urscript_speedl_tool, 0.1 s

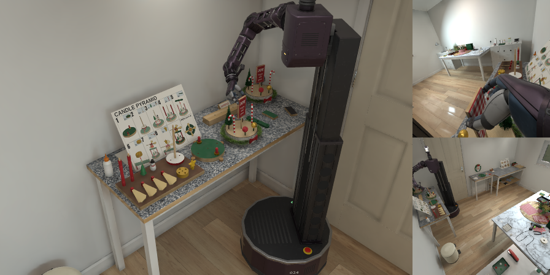R 163 951 1712, 59 62 -52, -65 0 -76, 35, tips 13 7 105, 13 71 106, 5 37 52, -9 35 47, -18 35 43. Base. Camera 1949, -1 57 82, 100 1 0

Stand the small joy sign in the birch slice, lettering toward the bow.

speedl(in_tool([-0.006, -0.006, -0.001, -0.10, 0.01, 0.08]), a=5)
rq_move(193)
set_thumb([0.000, 0.000, 0.000])
set_index([0.000, 0.000, 0.000])
set_middle([0.000, 0.000, 0.000])
set_ring([0.000, 0.000, 0.000])
set_little([0.000, 0.000, 0.000])
set_base([0.000, 0.000, 0.00])
